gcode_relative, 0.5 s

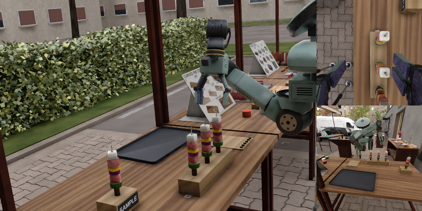R 430 322 1122, 1 30 -95, 100 0 1, 83. Base. Camera -79 1475 1437, 52 -82 -24, -86 -51 -9

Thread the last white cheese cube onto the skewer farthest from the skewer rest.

G91 G1 X-1.9 Y-3.9 Z1.2 A0.0 B0.0 C0.0 S100.5
